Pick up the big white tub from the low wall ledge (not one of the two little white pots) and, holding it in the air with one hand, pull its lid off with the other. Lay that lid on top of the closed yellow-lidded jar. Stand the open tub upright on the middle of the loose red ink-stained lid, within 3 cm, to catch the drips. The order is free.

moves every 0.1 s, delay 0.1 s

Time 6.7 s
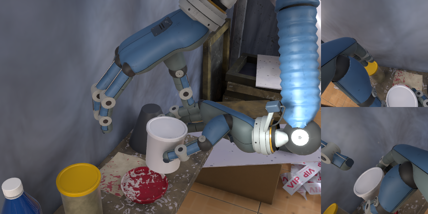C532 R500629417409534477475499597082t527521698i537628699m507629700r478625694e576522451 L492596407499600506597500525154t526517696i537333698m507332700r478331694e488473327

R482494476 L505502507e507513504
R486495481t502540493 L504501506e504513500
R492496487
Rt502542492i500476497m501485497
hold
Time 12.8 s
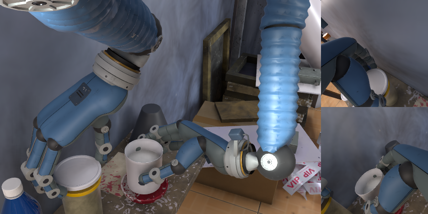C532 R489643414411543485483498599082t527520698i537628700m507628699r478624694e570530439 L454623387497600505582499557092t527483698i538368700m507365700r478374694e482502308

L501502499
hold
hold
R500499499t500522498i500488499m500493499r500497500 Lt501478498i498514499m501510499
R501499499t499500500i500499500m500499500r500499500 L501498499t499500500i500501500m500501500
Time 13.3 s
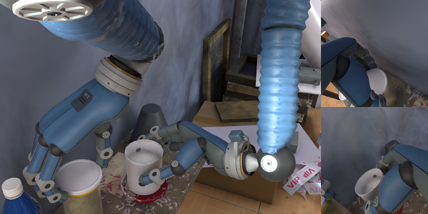C532 R489643414411543486483498599082t527520698i537628700m507629700r478624694e570530439 L454625387496600505582500557092t527484698i538368700m507364700r478374694e483502308

Rt500499500i500502500m500501500r500502500 Lt500501500i500499500m500499500r500498500
R502498500t500498500i500503500m500503500r500503500 L501497499t500502500i500497500m500497500r500497500
R503498500t500498500i500504500m500504500r500505500 L501496499t501502500i500496500m500496500r500495500
R505497500t500493500i500508500m500508500r500511500 L500493499t500508500i500493500m500492500r500488500e501502500
R511493501t500485499i500515500m500515500r500518500 L500486499t500506500i499494500r500488500e498499498
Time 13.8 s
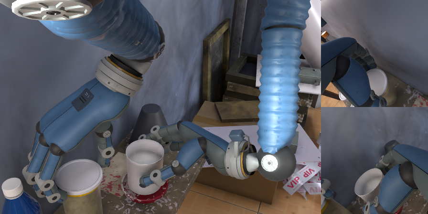C532 R490643414411543486483498599092t527515698i537633700m507633700r478630694e571530440 L454624387496600505582500557102t527489698i538363700m506360700r478368694e482502308

R519489502t500487500r500516500e509496511 L500479499t500503500i499497500m500498500
R528484504501500499500t500492500r500510500e512491518 L504469497t500499500i499500500m501504500
R534480505501500497500t500499500 L508462495t500498500
R537476505501500494500 L515458492
R537473506501500491500 L522459489
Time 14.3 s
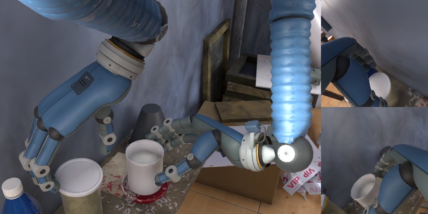C532 R501638416413547487484498599117t527503698i537645700m507646700r478646694e575525447 L456612386496600506582500557105t527491698i537360700m507360700r478360694e477496304

R534472506502500490500 L525462487
R530474504502499491500 L526467487
R525477503501499493500 L523473488
R520480502501499494500 L520479490
R513486502 L513486493
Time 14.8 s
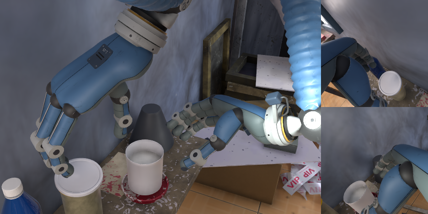C532 R514628418420559488483498599116t527504698i537646700m507646700r478646694e577514458 L466599381495600507583500556105t527491698i537360700m507360700r478360694e472489300

hold
hold
hold
hold
hold
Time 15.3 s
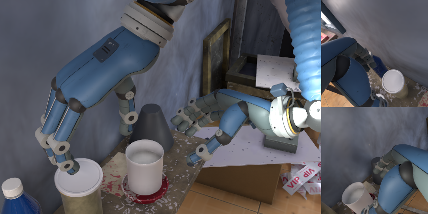C532 R515627419421560487483498598116t527504698i537646700m507646700r478646694e577512460 L468598380496600505582500557105t527491698i537360700m507360700r478360694e471488300

hold
L500498499
hold
hold
hold
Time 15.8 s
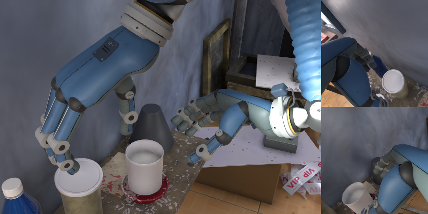C532 R515627419421560487483498598116t527504698i537646700m507646700r478646694e577512459 L468597380496600505582500557105t527491698i537360700m507360700r478360694e471488300

hold
hold
